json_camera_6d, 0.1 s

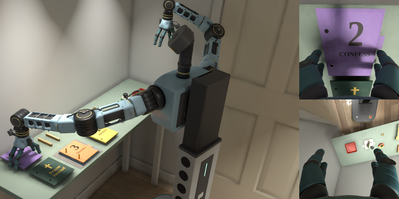R 90 -338 2072, -8 87 48, -69 30 -66, 112, tips 19 -66 131, 19 66 131, -19 66 131, -19 -66 131. L -580 274 1660, -9 87 48, 49 -39 78, 112, tips 19 71 128, 19 -72 128, -19 -72 127, -19 72 127. Base. Camera 1104, 8 -87 -48
{"right": {"position": [0.090, -0.338, 2.072], "rotation": [0.720, 0.383, -0.578, -0.689, 0.299, -0.660], "gripper": 0.112, "thumb": [0.019, -0.066, 0.131], "index": [0.019, 0.066, 0.131], "middle": [-0.019, 0.066, 0.131], "ring": [-0.019, -0.066, 0.131]}, "left": {"position": [-0.580, 0.274, 1.660], "rotation": [-0.865, -0.306, 0.397, 0.494, -0.386, 0.779], "gripper": 0.112, "thumb": [0.019, 0.071, 0.128], "index": [0.019, -0.072, 0.128], "middle": [-0.019, -0.072, 0.127], "ring": [-0.019, 0.072, 0.127]}, "base": [0.000, 0.000, 0.000]}

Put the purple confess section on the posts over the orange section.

{"right": {"position": [0.090, -0.338, 2.073], "rotation": [0.720, 0.382, -0.579, -0.689, 0.298, -0.660], "gripper": 0.112, "thumb": [0.019, -0.066, 0.131], "index": [0.019, 0.066, 0.131], "middle": [-0.019, 0.066, 0.131], "ring": [-0.019, -0.066, 0.131]}, "left": {"position": [-0.580, 0.274, 1.660], "rotation": [-0.865, -0.306, 0.397, 0.494, -0.386, 0.779], "gripper": 0.098, "thumb": [0.019, 0.058, 0.132], "index": [0.019, -0.057, 0.132], "middle": [-0.019, -0.058, 0.132], "ring": [-0.019, 0.058, 0.133]}, "base": [0.000, 0.000, 0.000]}
